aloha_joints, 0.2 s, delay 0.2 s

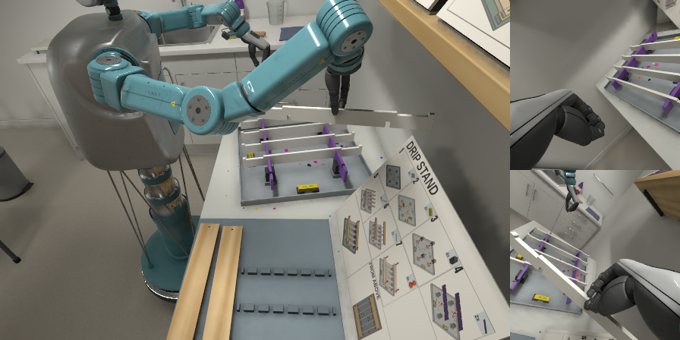R joints 85 45 -25 53 77 -109 -54, 543 -427 335, 1 -2 -100, 53 85 -1, 3, tips 14 37 125, 21 55 124, 4 55 126. L joints 82 50 -72 120 58 -77 51, 483 158 211, 0 0 -100, -95 32 0, 0, tips 14 -42 123, 21 -50 125, 4 -49 124. Torso joints 355. Base. Camera 282 -989 675, 9 76 -65, 98 -19 -8
[1.438, 0.864, -1.262, 2.102, 1.016, -1.346, 0.897, 0.00, 0.014, -0.042, 0.123, 0.021, -0.050, 0.125, 0.004, -0.049, 0.124, 1.483, 0.791, -0.430, 0.934, 1.351, -1.902, -0.944, 0.03, 0.014, 0.037, 0.125, 0.021, 0.055, 0.124, 0.004, 0.055, 0.126, 0.355, 0.000, 0.000, 0.000]

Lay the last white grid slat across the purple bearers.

[1.438, 0.864, -1.262, 2.102, 1.016, -1.346, 0.897, 0.00, 0.016, -0.053, 0.119, 0.020, -0.042, 0.122, 0.004, -0.046, 0.123, 1.453, 0.793, -0.642, 1.084, 1.641, -1.876, -1.013, 0.00, 0.015, 0.051, 0.121, 0.020, 0.048, 0.121, 0.004, 0.050, 0.123, 0.355, 0.000, 0.000, 0.000]
